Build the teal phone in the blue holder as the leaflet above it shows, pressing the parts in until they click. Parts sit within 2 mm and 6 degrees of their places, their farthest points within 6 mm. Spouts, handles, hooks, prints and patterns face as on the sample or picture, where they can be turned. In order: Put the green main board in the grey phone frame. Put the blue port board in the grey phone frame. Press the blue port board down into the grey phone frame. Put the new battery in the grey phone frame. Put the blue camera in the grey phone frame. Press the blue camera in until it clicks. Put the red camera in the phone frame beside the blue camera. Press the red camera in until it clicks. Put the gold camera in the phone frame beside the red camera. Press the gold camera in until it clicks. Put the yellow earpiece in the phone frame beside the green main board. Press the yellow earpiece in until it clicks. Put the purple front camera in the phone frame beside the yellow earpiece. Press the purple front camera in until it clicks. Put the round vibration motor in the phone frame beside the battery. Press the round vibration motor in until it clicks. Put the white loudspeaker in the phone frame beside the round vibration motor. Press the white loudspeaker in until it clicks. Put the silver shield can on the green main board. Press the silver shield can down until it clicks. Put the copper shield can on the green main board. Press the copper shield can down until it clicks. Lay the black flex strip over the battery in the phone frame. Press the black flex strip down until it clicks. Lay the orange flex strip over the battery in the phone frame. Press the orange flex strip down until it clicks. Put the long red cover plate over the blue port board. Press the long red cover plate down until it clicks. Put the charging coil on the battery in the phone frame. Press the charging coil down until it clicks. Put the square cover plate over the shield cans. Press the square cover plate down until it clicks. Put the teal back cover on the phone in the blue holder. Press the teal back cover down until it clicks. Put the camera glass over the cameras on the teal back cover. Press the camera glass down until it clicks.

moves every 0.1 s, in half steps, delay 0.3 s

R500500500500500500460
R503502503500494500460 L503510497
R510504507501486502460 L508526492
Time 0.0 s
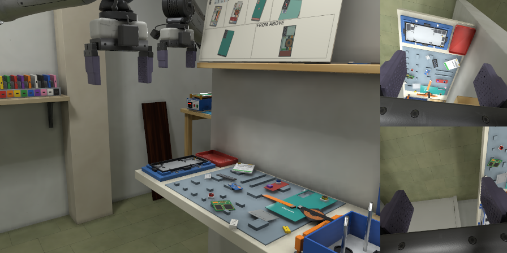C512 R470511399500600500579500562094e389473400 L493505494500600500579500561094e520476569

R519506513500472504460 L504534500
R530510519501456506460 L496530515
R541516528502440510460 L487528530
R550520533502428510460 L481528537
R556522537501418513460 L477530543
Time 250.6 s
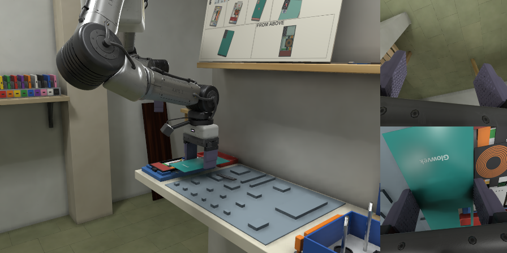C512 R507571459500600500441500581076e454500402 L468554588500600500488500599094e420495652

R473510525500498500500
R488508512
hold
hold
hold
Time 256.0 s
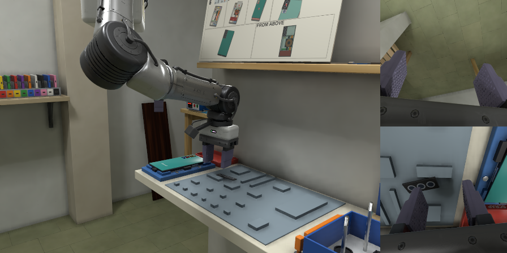C512 R526571452495600503421494562059e470498401 L469554588500600500488500599094e420494653

hold
R500502500
hold
R500502500
R500512500
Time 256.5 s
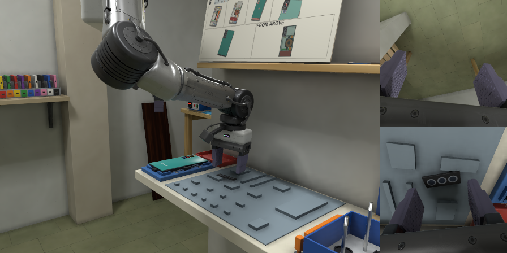C512 R530572450495600504419494558062e472498401 L468554588500600500489500599094e420494652

R500524500
R499526502
R497522501
R498512499
hold
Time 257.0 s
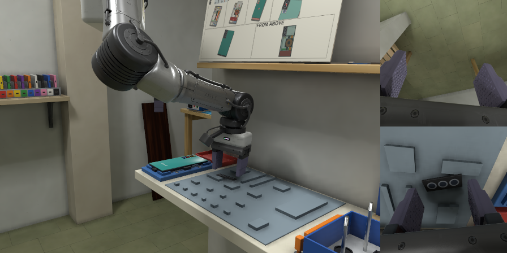C512 R530576450495600503419494559062e472500403 L468554588500600500488500599094e420494652

R500502500
R500502500500500500497
hold
hold
R500500500500500500497
R503500499500500500497
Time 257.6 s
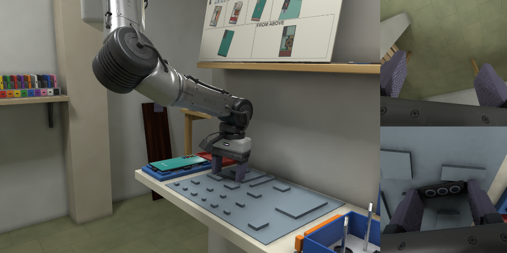C512 R530578450495600504419494558062e472501404 L468554588500600500488500599094e420494652

R503500499500500500497
R500500500500500500497
R499500502500500500497
R500500500500500500497
R500502500500498500497
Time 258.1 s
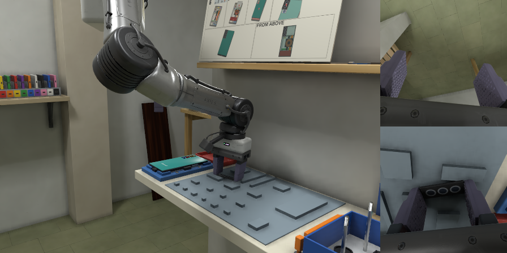C512 R530578450494600504419493559054e472501404 L468554588500600500488500599094e420494652

hold
hold
R500480500500500500497
R496462505500496500500
R481460522503476499500
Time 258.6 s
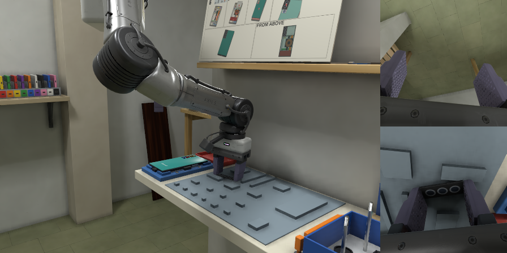C512 R530578450494600504419493558053e472501404 L468554588500600500489500599094e420494652

R462470544507454499500
R449484556511440501500
R448494559511434501500
R448498559512434499500
R447500561512434497500
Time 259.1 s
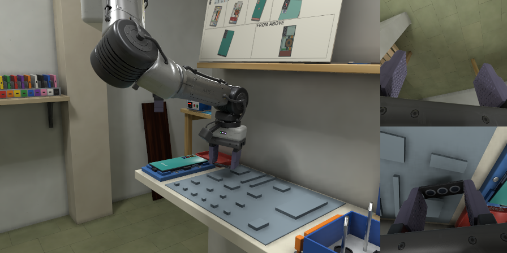C512 R524570457494600505407492537053e472497400 L468554588500600500488500599094e420494652

R448502559512434497500
R450500560512436497500
R455500554511442496500
R462502544511452496500
R472506531508466497500
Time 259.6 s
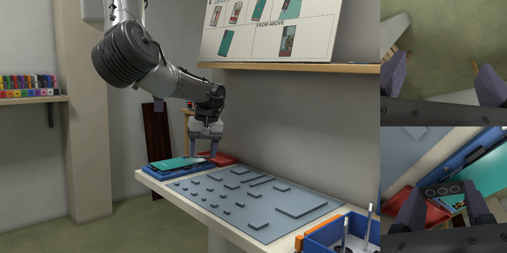C512 R510569473490599511404494473053e473499402 L468554588500600500488500599094e420495652

R482510520505478498500
R491508509503490499500
hold
hold
hold
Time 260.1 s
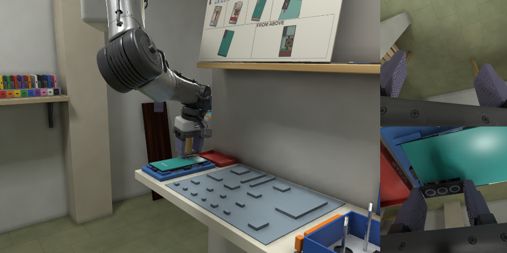C512 R502571483489598515419500441053e474501405 L468554588500600500488500599094e420495652

hold
R500502500506500505500
R502506501513500510500
R502506501510500507500
R500504500
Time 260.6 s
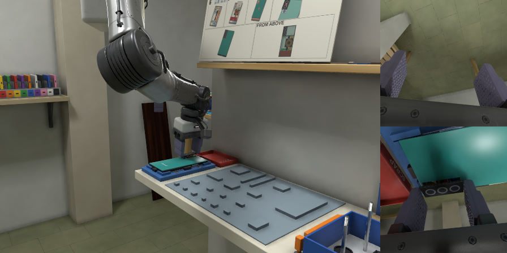C512 R502571483487598517419500441053e474501404 L468554588500600500488500599094e420494652

hold
R500502500500500500503
hold
R499498502
R499488502
R500480500
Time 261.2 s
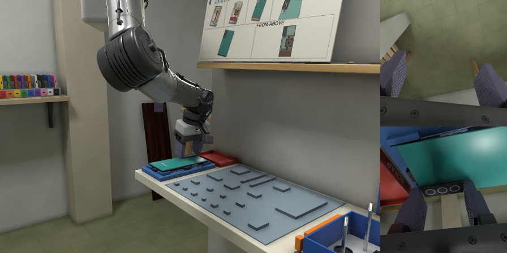C512 R502572482484596521419500441053e474500404 L468554588500600500489500599094e420494652

R501486498
hold
hold
R502504496488500492460e493510510
R503508493475500484460
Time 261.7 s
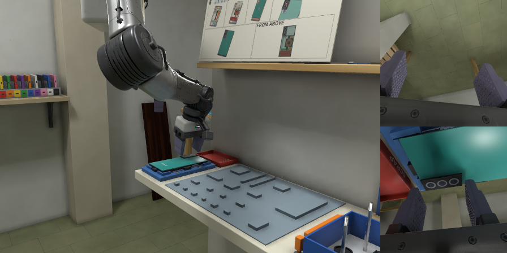C512 R502569482484596521419500441056e475499403 L468554588500600500488500599094e420494652

R503508495472500480460
R504508495474500481460
R504504497484500488460
R501502498494500495466
R500506500
